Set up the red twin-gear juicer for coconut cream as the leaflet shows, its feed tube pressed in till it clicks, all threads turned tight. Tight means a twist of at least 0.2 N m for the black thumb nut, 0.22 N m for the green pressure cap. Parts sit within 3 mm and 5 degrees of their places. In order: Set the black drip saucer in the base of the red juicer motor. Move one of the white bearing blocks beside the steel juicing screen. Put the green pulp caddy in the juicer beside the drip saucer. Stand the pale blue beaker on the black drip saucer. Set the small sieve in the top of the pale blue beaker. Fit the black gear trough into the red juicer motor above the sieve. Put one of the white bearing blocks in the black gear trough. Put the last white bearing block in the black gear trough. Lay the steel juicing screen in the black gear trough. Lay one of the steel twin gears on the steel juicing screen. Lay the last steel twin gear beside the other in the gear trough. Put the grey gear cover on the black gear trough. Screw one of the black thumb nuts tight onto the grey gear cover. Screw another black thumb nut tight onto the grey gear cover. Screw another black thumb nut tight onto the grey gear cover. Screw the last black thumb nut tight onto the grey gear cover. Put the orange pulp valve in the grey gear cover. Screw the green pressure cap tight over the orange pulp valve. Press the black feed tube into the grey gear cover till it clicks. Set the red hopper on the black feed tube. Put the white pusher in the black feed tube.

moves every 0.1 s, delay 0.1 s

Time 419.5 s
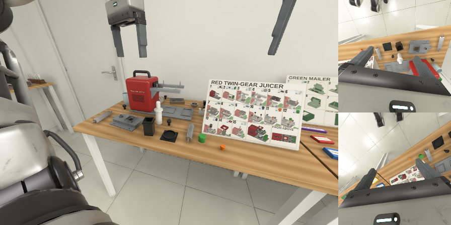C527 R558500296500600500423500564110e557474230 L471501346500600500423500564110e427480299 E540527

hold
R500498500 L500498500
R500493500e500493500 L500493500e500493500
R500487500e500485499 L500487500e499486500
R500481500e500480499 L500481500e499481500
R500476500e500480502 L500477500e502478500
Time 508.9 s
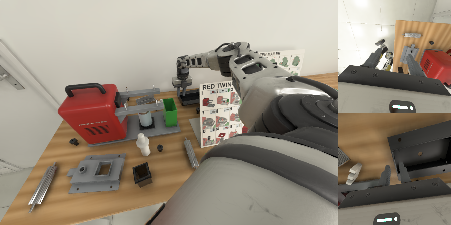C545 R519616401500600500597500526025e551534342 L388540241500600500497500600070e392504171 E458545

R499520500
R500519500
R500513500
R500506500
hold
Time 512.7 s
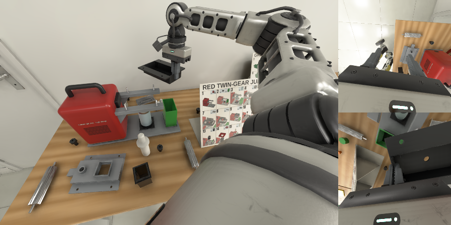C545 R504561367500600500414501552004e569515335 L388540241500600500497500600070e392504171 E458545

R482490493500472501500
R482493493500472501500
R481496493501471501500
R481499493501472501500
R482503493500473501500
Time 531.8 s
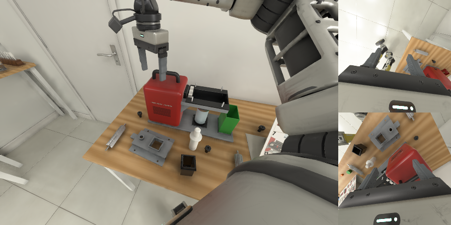C545 R495546343499600499438500578094e563500322 L397540273500600500526500597070e380504206 E475545

hold
hold
hold
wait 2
R501498501
R504488504499504501500
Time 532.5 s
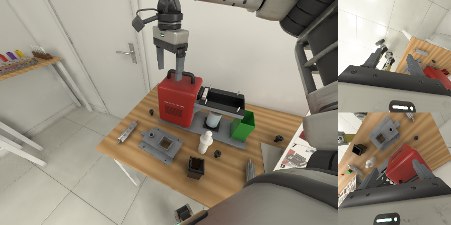C545 R501545344499600499442500582094e568500319 L399540279500600500531500595070e379504212 E478545

R508478509498507502500
R517478519498510503500
R526484530498512504500
R534492538498513505500
R538499543498514505500
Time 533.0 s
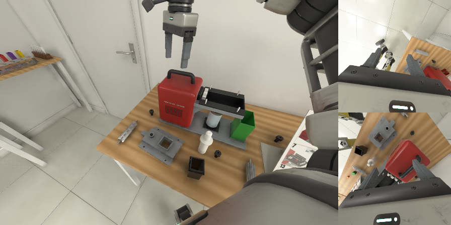C545 R509536354493600497456500590094e572500318 L399540279500600500531500595070e379504212 E478545

R540503546499515505500
R540506546499515505500
R539511545499516505500
R538517544499516506500
R535526542500516506500
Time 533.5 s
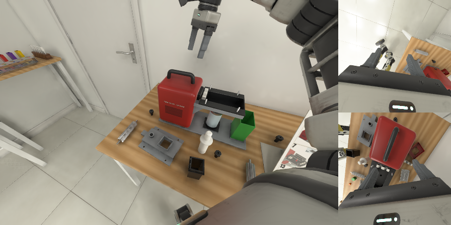C545 R530540378482598497484500599094e573507320 L399540279500600500531500595070e379504212 E478545

R532534539500516505500
R526543534501516505500
R520550528501517506500
R514556520502516506500
R508559512502516505500e521525497
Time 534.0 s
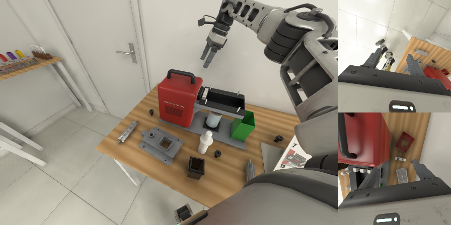C545 R546565397470595505517501599094e572520323 L399540279500600500531500595070e379504212 E478545

R502561506502515505500e523525495
R499562503502514505500e520525493
R498561502502513505500
R498558501502511505500
R499549501502508503500
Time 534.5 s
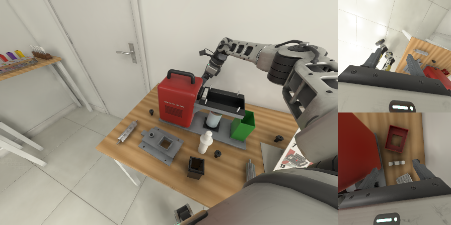C545 R546597399464592516541500591094e581533321 L399540279500600500531500595070e379504212 E478545

R499536500501504502500
R499519500
R500506500500501500500
hold
hold
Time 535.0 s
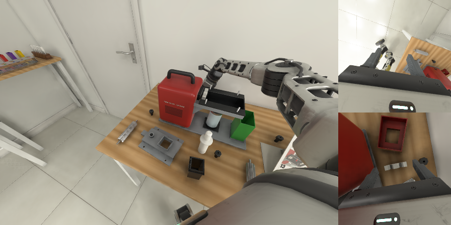C545 R546607399463591518545500589094e580538321 L399540279500600500531500595070e379504212 E478545

hold
R499508500
R499516499
R499521499
R500521500501500500500
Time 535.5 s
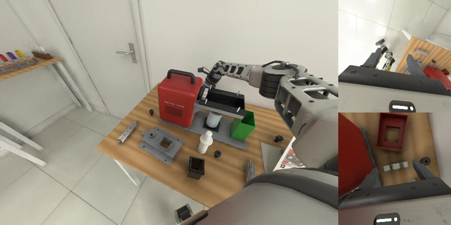C545 R546614399464591518545500589094e578541321 L399540279500600500531500595070e379504212 E478545

R500515500
R500507500
R500502501
hold
hold
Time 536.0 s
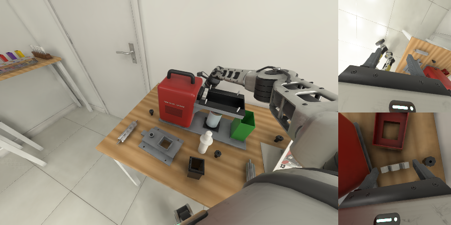C545 R546617399464591519545500589094e576544321 L399540279500600500531500595070e379504212 E478545

R500500499500500500460
R500500500500500500460
R500500500500500500460
R500500500500500500490
R500500500500500500490
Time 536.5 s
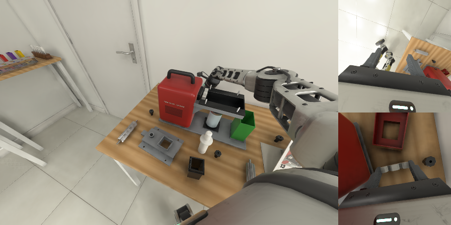C545 R546617399464591519545500589073e577544321 L399540279500600500531500595070e379504212 E478545

R500500500500500500490
hold
R500500500
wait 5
R500487500
R500472500
R501456498
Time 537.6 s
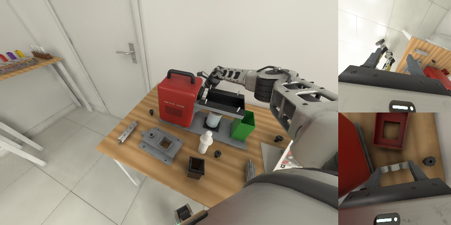C545 R546611399464591519545499589073e579540320 L399540279500600500531500595070e379504212 E478545

R500447496500501500500
R500441495500502500500
R500440494499502500500
R500440494499502500500e511473492
R500441493500502500500e509473493
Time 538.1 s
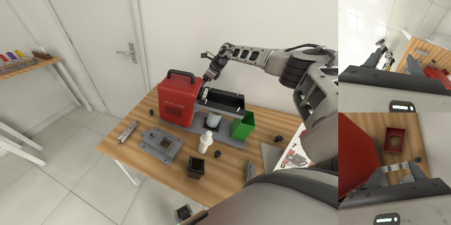C545 R546584396464591519547500588073e588526317 L399540279500600500531500595070e379504212 E478545

R500441492500503500500e508475492
R500442489500504500500
R500443485500506500500
R500447482500507500500
R501460481500507501500
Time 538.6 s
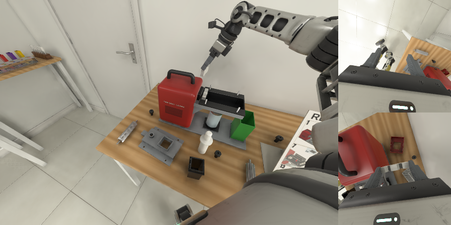C545 R546550389467591524556499583073e594514312 L399540279500600500531500595070e379504212 E478545

R501475481500507500500
R500488488
hold
R500500500499500501500
hold
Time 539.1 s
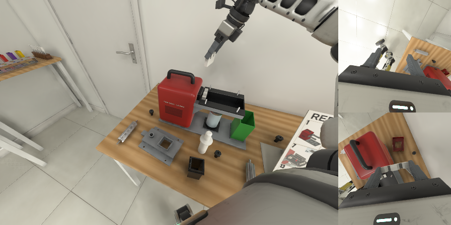C545 R546543384468591525561499579073e597513309 L399540279500600500531500595070e379504212 E478545

R500500500500500500500
B500500499
B500500493
B500500480
R502500500 B500500465
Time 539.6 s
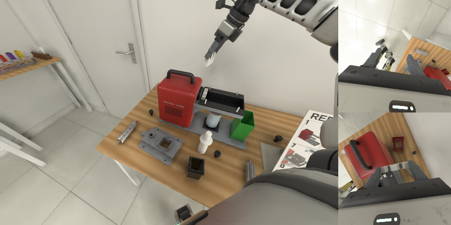C545 R546543384468591525561499579073e598513308 L399540279500600500531500595070e379504213 E478545

L501500501 B500500452
R502500500 L501500501 B500500441
B500500433
B500500428
B500500427
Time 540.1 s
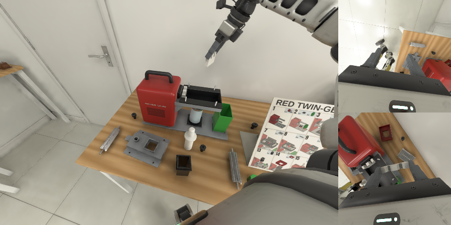C545 R547543384468591525561499579073e597513309 L399541279500600500531500595070e379504212 E478545

R500500499 B500500428
L500500500 B500500432
B500500439
B500500448
B500500460
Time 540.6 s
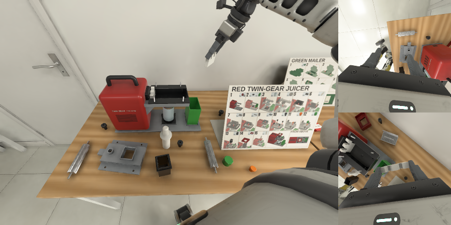C545 R547543384468591525561499579073e597513308 L399540279500600500531500595070e379504212 E478545

R499500501 B500500474
R498500501 L499500499
hold
L499500499
hold
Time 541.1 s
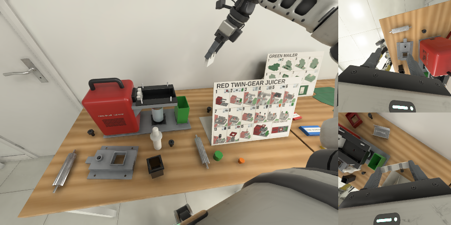C545 R547543384468591525561499579073e597513309 L399541279500600500531500595070e379504212 E478545

R500500500
hold
hold
R490500494500495500500
R478500488500489500500
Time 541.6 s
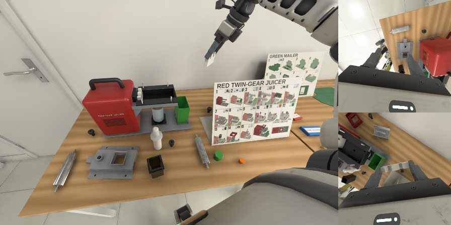C545 R545543383467591524559499581073e597513309 L399540279500600500531500595070e379504212 E478545

R464502481500483500500
R455506476500479500500
R452512474500476500500
R453517474499475500500
R454522475499474501500e484503511
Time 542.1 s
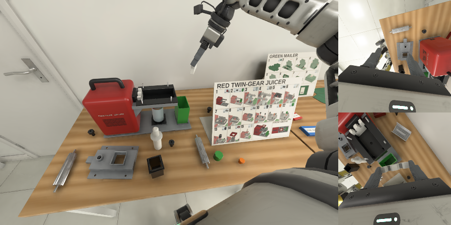C545 R522548371461592510523499597073e591514313 L399540279500600500531500595070e379504212 E478545

R456525476499475501500
R463527479500479500500
R471527483500483500500
R483525490500489500500
R494521496
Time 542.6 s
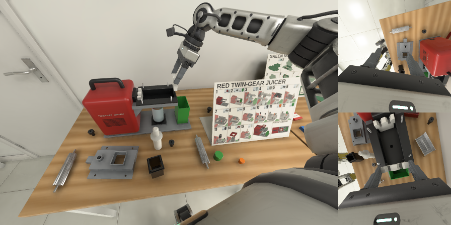C545 R505562361460591495487500599073e583517319 L399540279500600500531500595070e379504212 E478545

R500512499
hold
hold
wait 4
R500502501500500501500
R499505502
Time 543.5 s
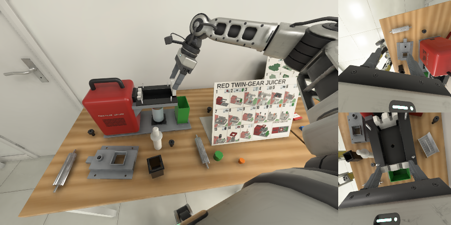C545 R504565360460591495487500599073e583519319 L399540279500600500531500595070e379504212 E478545

R500507501500499501500
R500508500
R500511500500500500500
R500514500
R500516500
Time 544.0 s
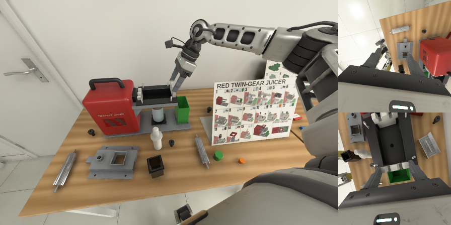C545 R504570361459591494487500599073e583521319 L399540279500600500531500595070e379504212 E478545

R500515500
R500511500
R500506500
hold
hold
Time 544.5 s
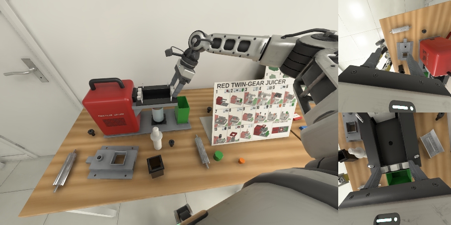C545 R504576361459591495487500599073e584523319 L399540279500600500531500595070e379504212 E478545

R500502500500500500511
hold
hold
hold
R500496500
R501487499
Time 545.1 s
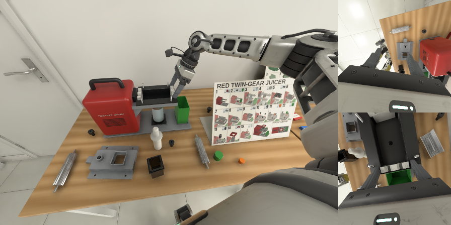C545 R504575361459591494487500599084e584523319 L399540279500600500531500595070e379504212 E478545

R502478493500497500500e503488497
R506473484500492500500
R511470472500485500500
R515469462500479500500
R517471455500476500460
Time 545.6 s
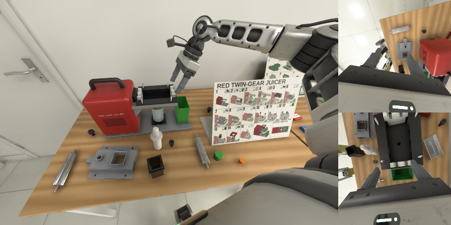C545 R508563352460591488471500596084e589518315 L399540279500600500531500595070e379504212 E478545

R518475452500474500460
R518481456499476500460
R515488465499481500477
R509494477499487500500
R504498489
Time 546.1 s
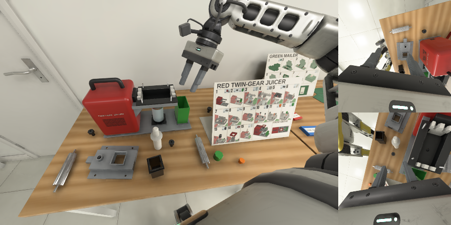C545 R517552330468591473435499576044e596518311 L399540279500600500531500595070e379504212 E478545

hold
hold
hold
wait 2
B500500503
B500500511
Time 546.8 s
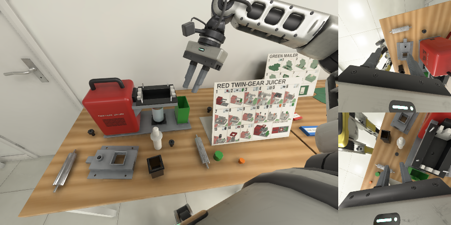C545 R517552329469591472434500575028e596518310 L399540279500600500531500595070e379504212 E478545

B500500522
R499500500 L499500499 B500500534
B500500545
R499500500 B500500554
R499500500 B500500562
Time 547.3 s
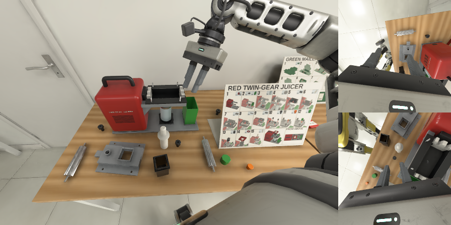C545 R517552329469591472434500575028e594518313 L399540278500600500531500595070e379504209 E478545

B500500569
L500500499 B500500574
B500500577
B500500578
L500500500 B500500578
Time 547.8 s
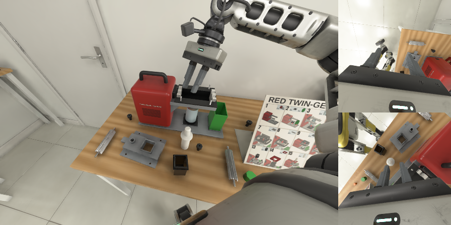C545 R517552329469591472434500575028e596518311 L399540278500600500531500595070e379504211 E478545

B500500575
B500500571
R500500500 B500500565
B500500558
B500500549
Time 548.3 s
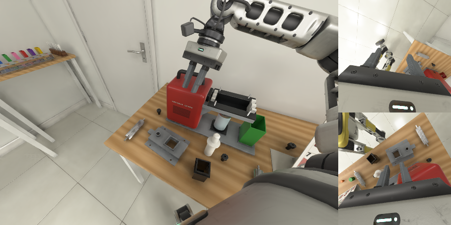C545 R517552329469591472434500575028e596518311 L399540278500600500531500595070e379504211 E478545

B500500538
R501500500 L501500501 B500500527
B500500516
R502500500 L501500501
R501500500 L500500501
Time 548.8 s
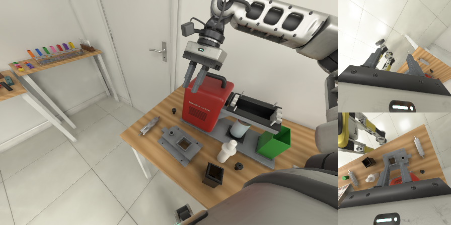C545 R517552329469591472434500575028e597518311 L399540278500600500531500595070e379504212 E478545

hold
hold
hold
R510492504501503499500
R522485510501506498500
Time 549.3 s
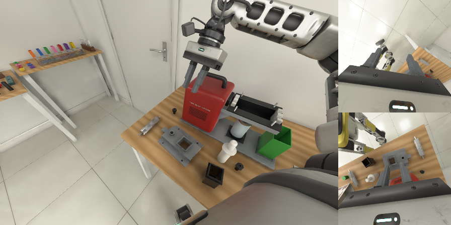C545 R519551330469591473435500576028e597518310 L399540279500600500531500595070e379504212 E478545

R537483516502509497500
R548485521503512496500
R555488524504515495500
R557491525504517493500
R558495525503518492500
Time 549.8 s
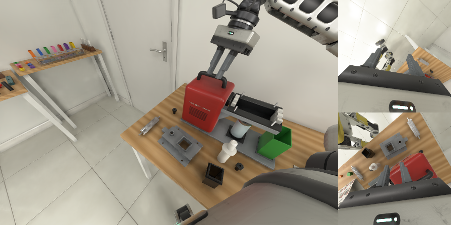C545 R547543342472595487458500591028e607519301 L399540279500600500531500595070e379504212 E478545

R558498525502518493500
R558504525502519492500
R557511524502519492500
R554522522502517492500
R551532521501516492500
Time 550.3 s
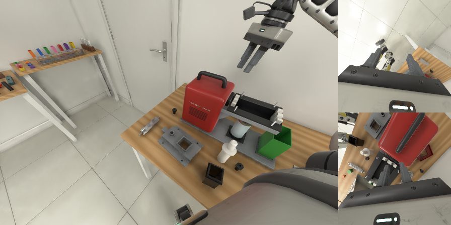C545 R577550355482598498490500600028e612523295 L399540279500600500531500595070e379504212 E478545

R547538520500515493500
R545541518500514493500
R542544517501513494500
R539547516501512495500
R536550515500510495500e498503502
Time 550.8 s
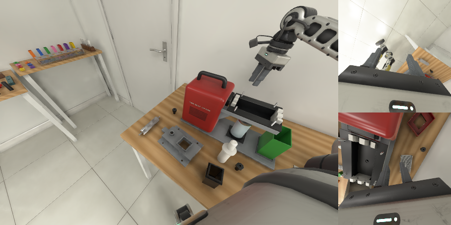C545 R600573364492600501515500599028e614527293 L399540279500600500531500595070e379504212 E478545

R534552514499509495500e495503506
R532552513500509496500e492505511
R531553513500508496500e490507515
R528553512500507497500e486509519
R524552510500505497500
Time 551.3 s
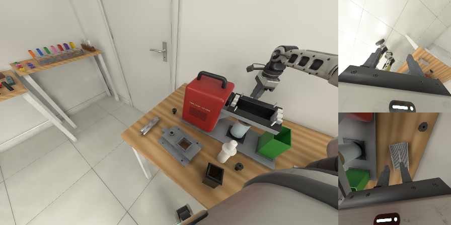C545 R615598370498600500529501596028e609530299 L399541279500600500531500595070e379504212 E478545

R515544507500503498500
R506534503
R501519501501500499500
R500506501
hold
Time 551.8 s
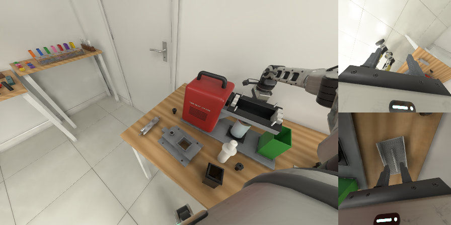C545 R619612372500600500531500595028e604535305 L399540279500600500531500595070e379504212 E478545

hold
hold
R501508500500501500500
R501516500
R500520500
R500519500
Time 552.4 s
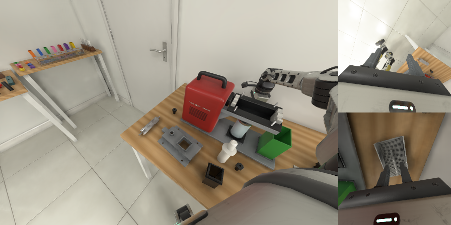C545 R619618372500600500532500595028e602538306 L399540279500600500531500595070e379504212 E478545

R500518500
R499518500
R500513500
R500506500
hold
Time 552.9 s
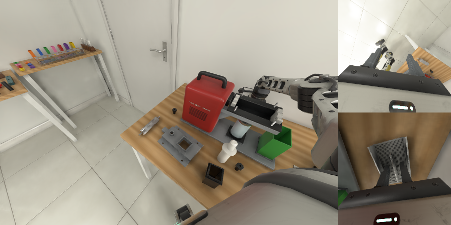C545 R619625372500600500532500595028e599543308 L399540279500600500531500595070e379504212 E478545

hold
R500500500500500500472
hold
hold
hold
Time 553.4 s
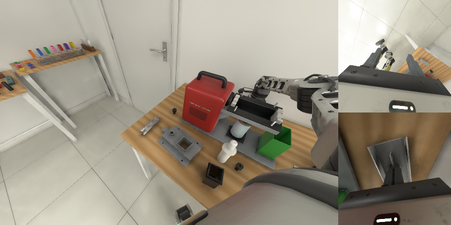C545 R619625372500600500532500595003e599543308 L399540279500600500531500595070e379504212 E478545

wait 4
R499486500
R497469499
R492452496500502500500
R486443494500503500500
R482438493500503500500
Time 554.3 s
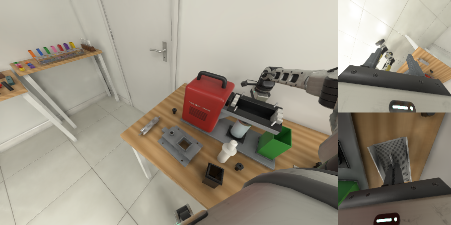C545 R616607370500600500534500594003e608533301 L399540279500600500531500595070e379504212 E478545

R480438492500503500500
R479438491500504500500
R478439491499504501500
R478439491499504501500
R476439491499505500500
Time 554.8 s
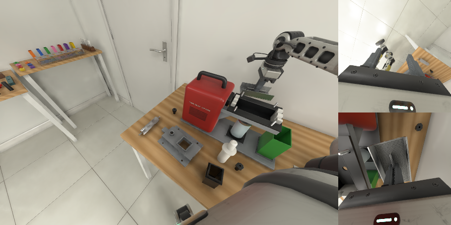C545 R605574366500600501540499591003e613527294 L399540279500600500531500595070e379504212 E478545

R471442489500506500500e497487502
R465446487500507500500
R458452484499508500500
R452460481499510501500
R447469479499512501500
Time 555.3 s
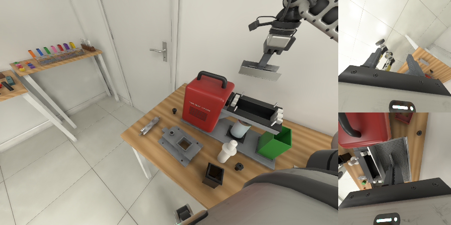C545 R585547358500600501554499584003e611521296 L399540279500600500531500595070e379504212 E478545

R443478477499513500500
R439487476499513500500
R438493476499513501500e487487512
R437496476499513501500e484486514
R437496475499513501500e479485517
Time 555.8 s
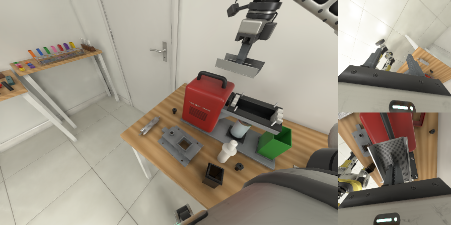C545 R554540345501600501573499569003e604514303 L399540279500600500531500595070e379504212 E478545

R438499475499512501500e476485518
R440502476500511501500e473484518
R451508480499509501500
R465512486499506501500
R481510493499503501500
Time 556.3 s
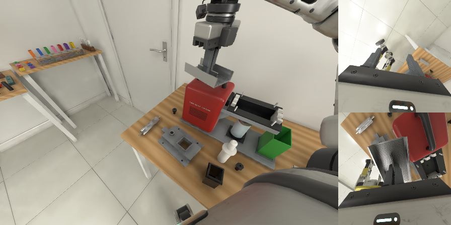C545 R527543334500600501584499555003e593508311 L399540279500600500531500595070e379504212 E478545

R493504497
hold
hold
B500500499
B500500495
B500500487
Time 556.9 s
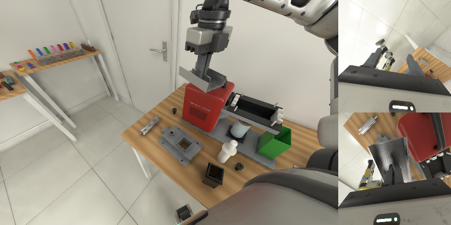C545 R526544333500600500584500554003e592508311 L399540279500600500531500595070e379504212 E478545

B500500477
L501500501 B500500468
R501499500 B500500459
B500500451
B500500444
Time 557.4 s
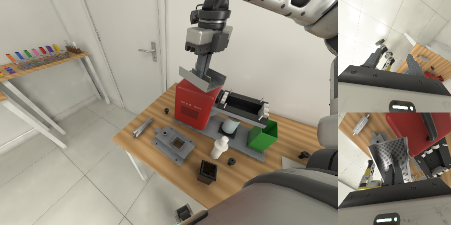C545 R526544333500600500584500554003e592508311 L399540279500600500531500595070e379504212 E478545

B500500437
R501500500 B500500431
B500500426
L501500501 B500500423
B500500421
